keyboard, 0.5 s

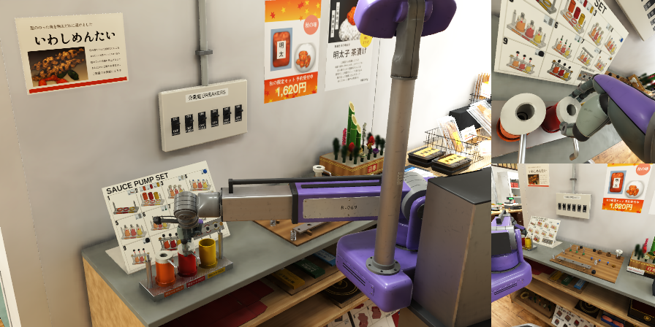R -195 808 1360, 0 100 0, -6 0 100, 47, tips 15 15 122, 24 77 123, 6 77 123, -8 28 64, -17 31 57. Base. Camera 925, 0 36 93, 100 0 0

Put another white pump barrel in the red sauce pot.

> a1 r2 s1 z2 thumb -3 -31 8 index 2 18 2 middle 0 18 5 ring 0 0 1
